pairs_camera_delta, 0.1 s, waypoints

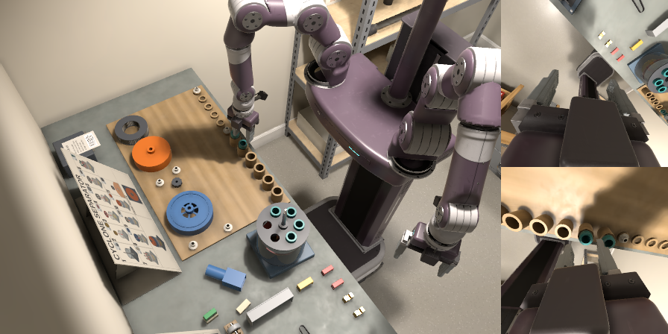R -25 -109 1520, -1 57 82, -81 -49 33, 45. L 402 222 1057, -1 57 82, -90 -36 24, 94. Base. Camera 1313, 1 -57 -82

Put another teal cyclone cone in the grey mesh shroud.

R: position x=-1 y=-3 z=+3 rotation rx=+0.2 ry=+0.1 rz=+0.5 | L: position x=+0 y=+1 z=+0 rotation rx=-0.1 ry=+0.0 rz=+0.5 | base forward=+0 left=+0 turn_left=+0.0
